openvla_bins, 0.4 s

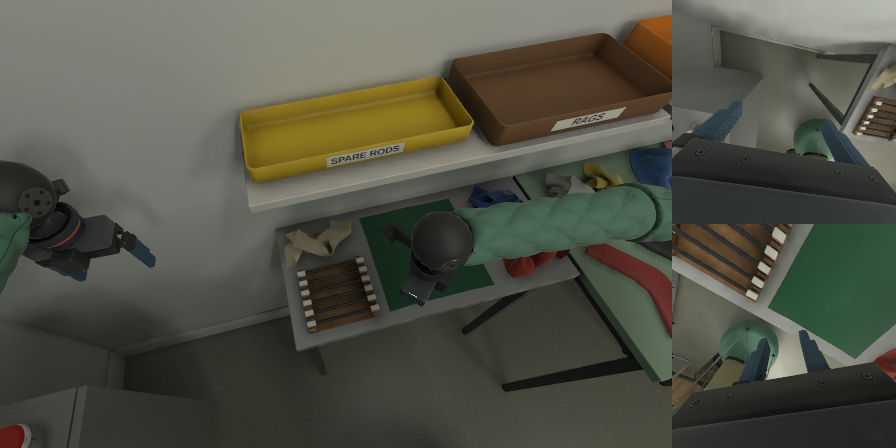R 163 134 648, 3 52 85, 52 -74 43, 41. L -396 77 564, 3 53 85, 98 -19 9, 110. Base. Camera 748, -3 -52 -85

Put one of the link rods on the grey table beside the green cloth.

97 141 138 126 102 88 77 128 128 128 128 128 128 255 128 128 128
